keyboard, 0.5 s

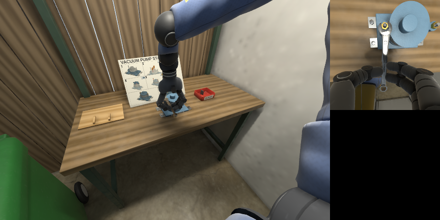R 36 379 477, 9 100 1, 95 -9 29, 5, tips 0 -16 160, 15 11 161, -15 12 161. Base. Head -13 39. Camera 474, 0 63 77, 100 0 0

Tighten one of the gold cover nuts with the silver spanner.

> a34 r1 s5 e19 x5
